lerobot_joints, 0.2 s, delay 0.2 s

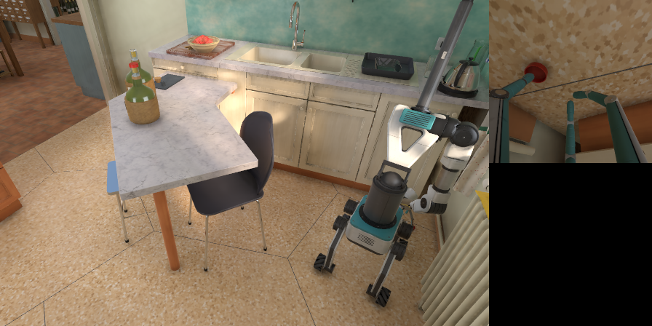R joints 17 5 -30 68 -35 -39 10, 514 -138 62, 45 -10 -89, 66 71 25, 64, tips 0 -91 199, 11 6 200, -10 6 199. Torso joints 29. Base. Camera -1361 -69 1611, 65 47 -60, 58 -81 1
{"j1.pos": 17.4, "j2.pos": 5.0, "j3.pos": -30.4, "j4.pos": 68.2, "j5.pos": -34.8, "j6.pos": -38.6, "j7.pos": 10.5, "grip.pos": 37, "thumb_x.pos": 0.0, "thumb_y.pos": -90.9, "thumb_z.pos": 199.5, "index_x.pos": 10.9, "index_y.pos": 6.1, "index_z.pos": 199.9, "middle_x.pos": -10.2, "middle_y.pos": 5.8, "middle_z.pos": 199.0, "t1.pos": 29.0, "forward.pos": 0.0, "left.pos": 0.0, "turn_left.pos": 0.0}

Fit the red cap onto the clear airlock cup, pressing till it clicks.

{"j1.pos": 20.6, "j2.pos": 11.5, "j3.pos": -31.2, "j4.pos": 77.4, "j5.pos": -4.9, "j6.pos": -54.8, "j7.pos": -8.8, "grip.pos": 37, "thumb_x.pos": 0.0, "thumb_y.pos": -92.2, "thumb_z.pos": 199.6, "index_x.pos": 10.9, "index_y.pos": 6.1, "index_z.pos": 199.9, "middle_x.pos": -10.2, "middle_y.pos": 5.8, "middle_z.pos": 199.0, "t1.pos": 29.1, "forward.pos": 0.1, "left.pos": 0.0, "turn_left.pos": 0.0}
